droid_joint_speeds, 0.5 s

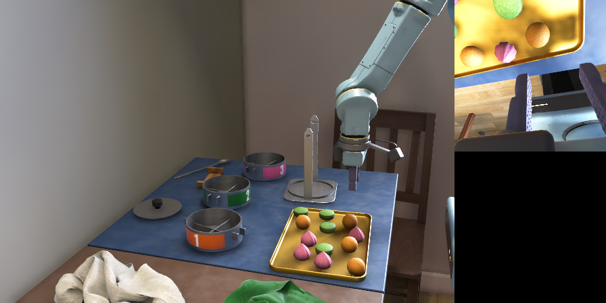R joints -12 18 8 131 -14 36 13, 400 113 120, 0 0 -100, 0 -100 0, 45. Torso joints 464. Camera 290 1201 566, 34 -89 -32, -94 -34 -4

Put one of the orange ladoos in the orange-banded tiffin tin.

[-0.12, 0.28, -0.07, 0.06, 0.03, -0.39, 0.23, 0.38, 0.000]
